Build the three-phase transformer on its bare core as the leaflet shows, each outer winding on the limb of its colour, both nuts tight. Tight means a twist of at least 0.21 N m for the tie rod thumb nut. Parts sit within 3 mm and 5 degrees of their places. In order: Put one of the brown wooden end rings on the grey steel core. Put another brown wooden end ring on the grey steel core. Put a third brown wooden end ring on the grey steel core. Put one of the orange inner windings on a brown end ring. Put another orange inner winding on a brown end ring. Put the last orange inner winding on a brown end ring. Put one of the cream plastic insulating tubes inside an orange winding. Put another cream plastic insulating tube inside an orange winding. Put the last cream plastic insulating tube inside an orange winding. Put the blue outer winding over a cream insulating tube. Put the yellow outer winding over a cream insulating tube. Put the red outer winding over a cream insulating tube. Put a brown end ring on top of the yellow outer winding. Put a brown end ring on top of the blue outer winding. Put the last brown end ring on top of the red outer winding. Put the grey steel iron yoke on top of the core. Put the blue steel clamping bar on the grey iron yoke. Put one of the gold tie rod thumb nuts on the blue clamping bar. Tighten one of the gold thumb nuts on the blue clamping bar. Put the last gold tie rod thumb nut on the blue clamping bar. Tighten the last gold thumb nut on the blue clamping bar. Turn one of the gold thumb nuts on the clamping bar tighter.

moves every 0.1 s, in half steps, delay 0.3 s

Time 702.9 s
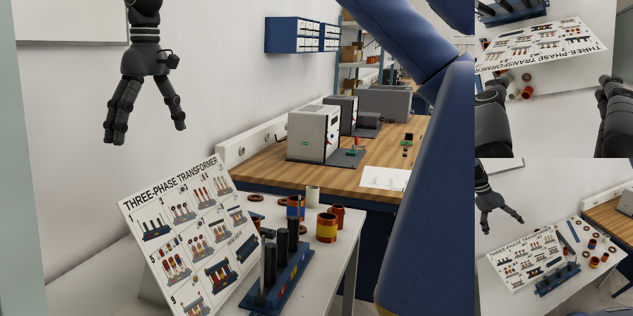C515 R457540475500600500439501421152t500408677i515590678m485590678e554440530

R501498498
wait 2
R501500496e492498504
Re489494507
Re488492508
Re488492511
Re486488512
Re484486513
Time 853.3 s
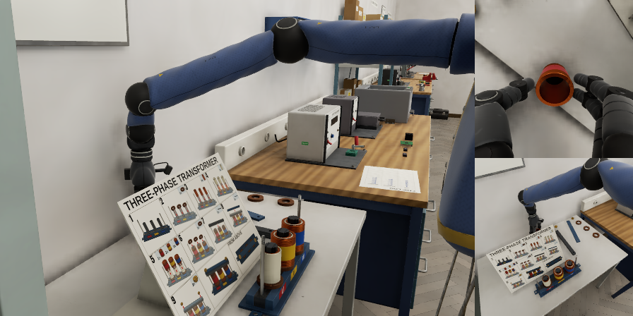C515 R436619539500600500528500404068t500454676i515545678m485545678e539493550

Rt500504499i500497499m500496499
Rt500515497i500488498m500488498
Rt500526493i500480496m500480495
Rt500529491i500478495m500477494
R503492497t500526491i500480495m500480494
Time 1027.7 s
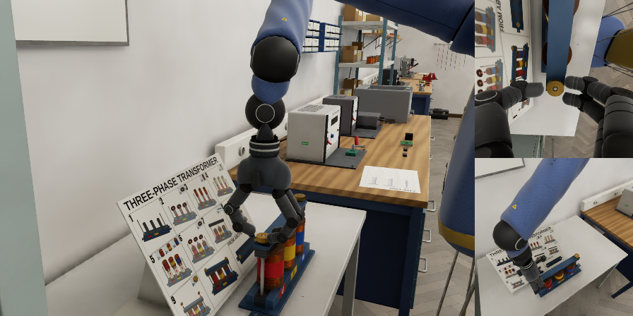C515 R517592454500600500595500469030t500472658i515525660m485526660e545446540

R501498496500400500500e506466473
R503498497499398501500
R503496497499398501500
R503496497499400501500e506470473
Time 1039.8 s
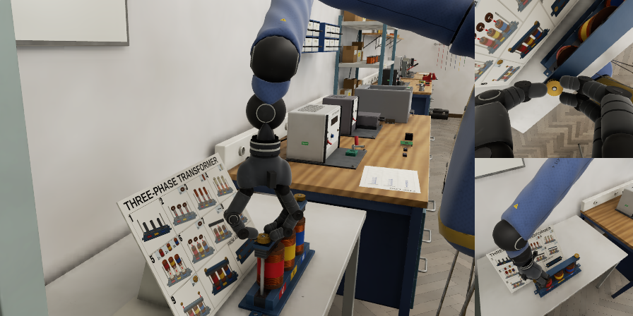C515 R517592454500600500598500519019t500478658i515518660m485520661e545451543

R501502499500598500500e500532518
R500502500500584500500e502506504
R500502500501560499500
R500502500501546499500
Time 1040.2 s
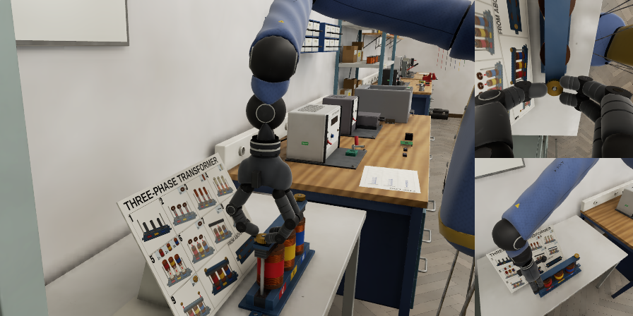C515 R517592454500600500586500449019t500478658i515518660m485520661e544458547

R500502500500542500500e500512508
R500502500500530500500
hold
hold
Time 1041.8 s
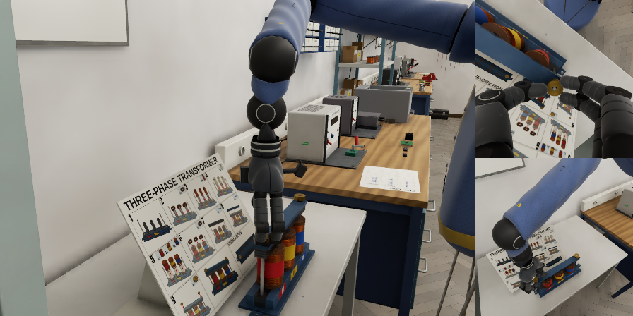C515 R518592454500600500511500401019t500478658i515518660m485521661e544464550

R501502499500542500500
R500502500501534499500
hold
R500502500
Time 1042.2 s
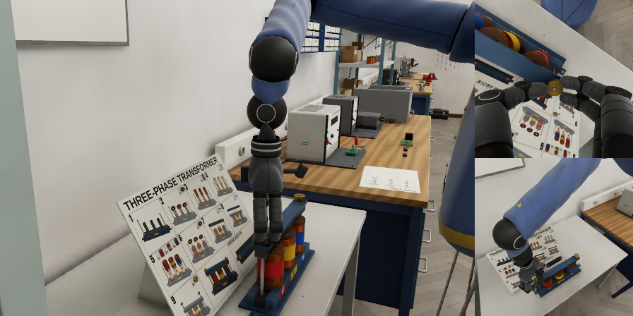C515 R518592454500600500500500400019t500478658i515518660m485521661e544464550

R500502500501502501500
hold
hold
R501502499500524500500
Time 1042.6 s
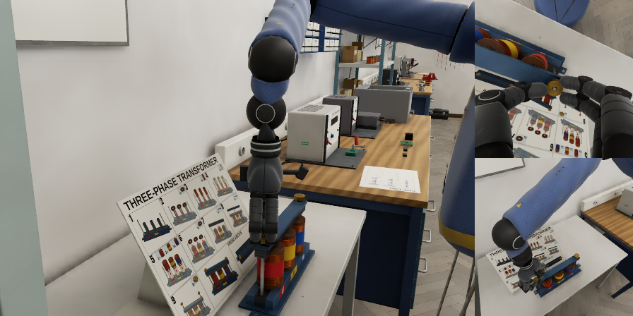C515 R518592454501600500491500400019t500478658i515518660m485521661e543465550

R501502499500542500500
R500502500500534500500
hold
hold
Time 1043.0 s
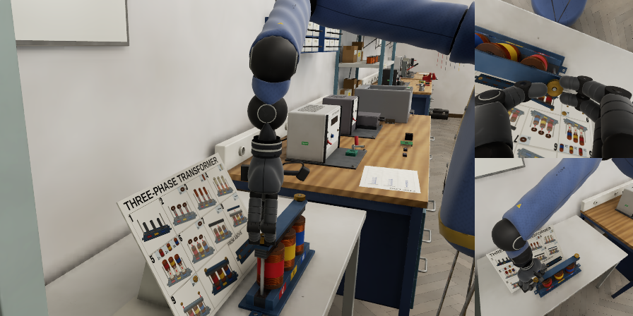C515 R518592454500600500480500402018t500478658i515517660m485521661e543466550

hold
R500502500500524500500t500514492i500489493m500483491
R500502500500542500500
R500502500501534499500
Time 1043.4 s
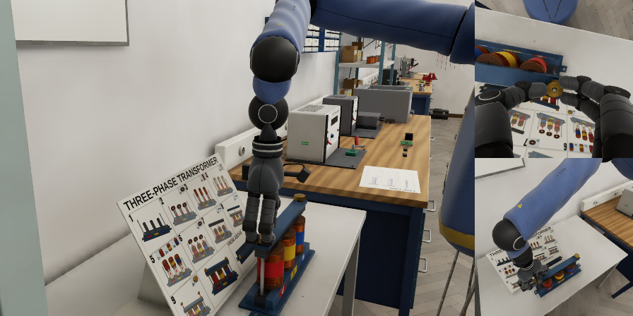C515 R518592454500600500471500404018t500478658i515516660m485521661e543468551

R497500500t500513493i500491494
hold
hold
R497500500500520500500e504466493
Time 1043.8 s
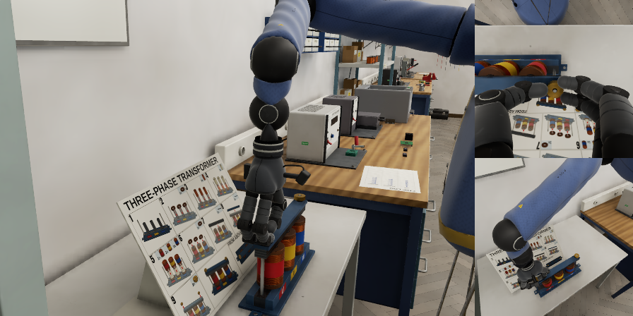C515 R518592454500600500454500411017t500479657i515515659m485522661e543470552

R497500500500536500500e504460487
R497500500500530500500t500515493i500490494m500479490
hold
Ri500493496
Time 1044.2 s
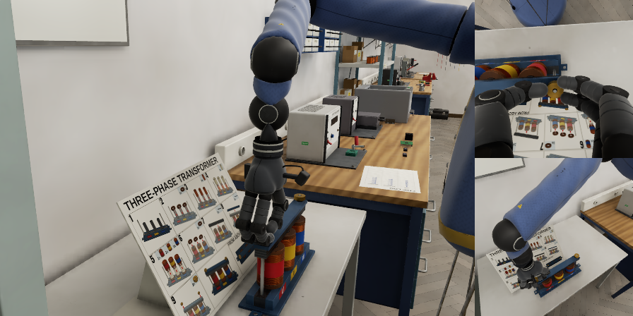C515 R518592453500600500449500414017t500479657i515514659m485522661e543467550

hold
R496500502500506500500t500513493i500494496m500480490
R497500500500524500500t500513494
R497500500500540500500i500495497
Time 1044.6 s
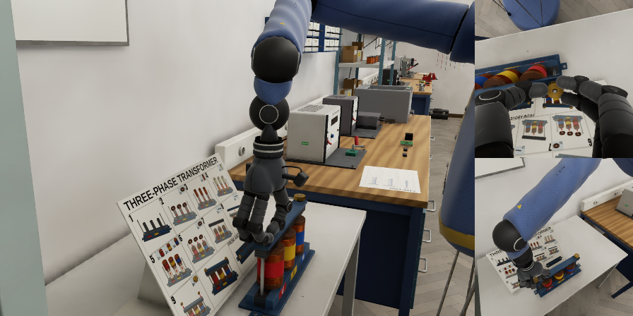C515 R519592453500600500439500421016t500479658i515513659m485522661e543465549

R499500501501532499500t500512494m500481490e500508506
R499500501501514499500i500498498
Rt500511494i500499499m500483492
Rm500482491
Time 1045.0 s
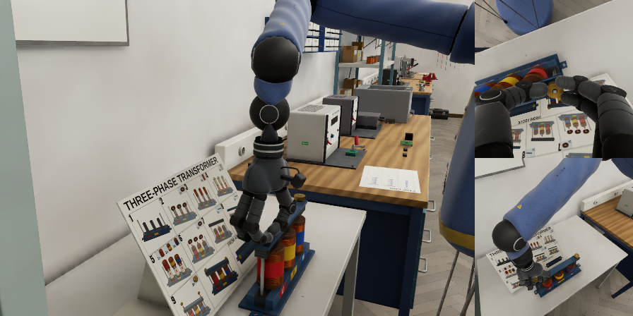C515 R519592453500600500428500430015t500479658i515511658m485523661e543466550

R499500501500506500500
R499500501500524500500t500510495
R500500500500542500500i500501500
R500500500500534500500
Rm500480490
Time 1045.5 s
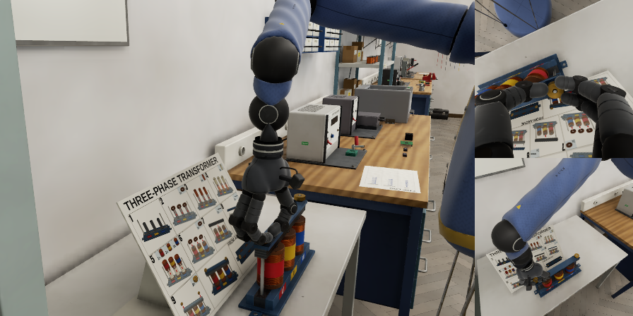C515 R519592453500600500424500435014t500480658i515510658m485523661e543466550

hold
hold
R499500501501524499500i500503501m500481490e500502503
R500500500501542499500
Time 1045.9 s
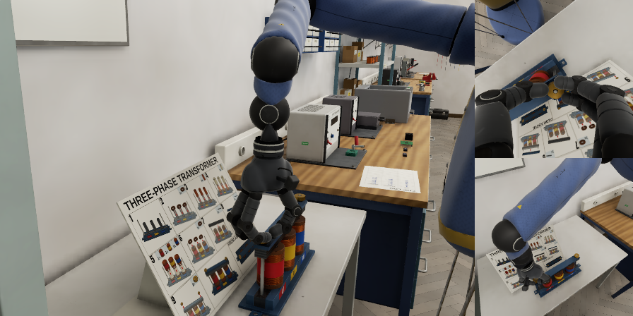C515 R519592453500600500413500451014t500480658i515509657m485524662e543468551

R500500500500534500500i500504502m500482491
Rt500508495i500505503
R500500503500504500500i500506503
hold
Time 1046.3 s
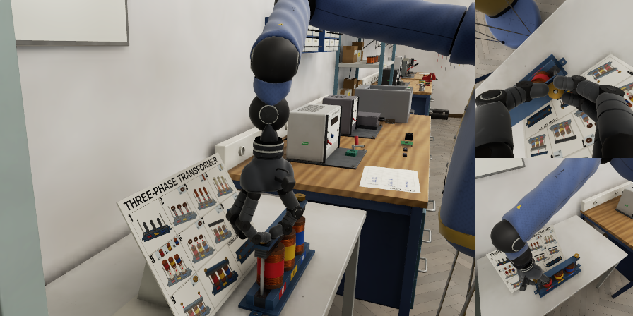C515 R519592453500600500407500464013t500480658i515508657m485524662e543469550

R501498499500500500500
hold
hold
hold
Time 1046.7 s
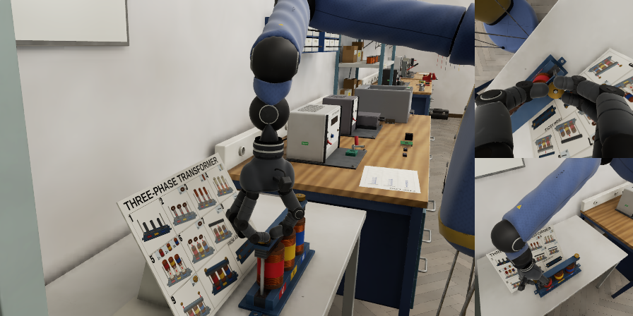C515 R519592452500600500405500469013t500480658i515509657m485524662e543469551

R501498499500500500500
hold
hold
hold
R501498499500500500500i500505503m500482490
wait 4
R500500500t500505497i500503502m500489495
R501500501503502500500t500501500i500501500m500499500
Rt500499500m500501500
R500500503500500500500t500497500i500503500m500503500
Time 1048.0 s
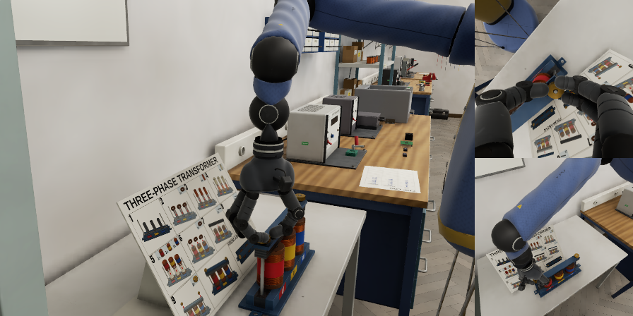C515 R519592452500600499405500468014t500480658i515510658m485524662e543469551

R500500503500498500500t500495500i500505500m500504500
R500500503500492500500t500493500i500513501m500506499
R499500501500458500500i500516502
R499498501500422500500t500497500i500517503m500501499
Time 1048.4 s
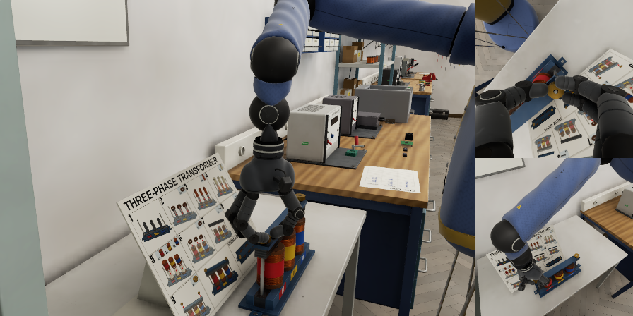C515 R519592452500600500405500468016t500479658i515511657m485526662e543469551

R500498500500402500500i500508502m500496499e504470493
R500498497500398500500i500501501m500495499
R500496497500398500500i500497500
R499498499500398500500i500497500e504470493
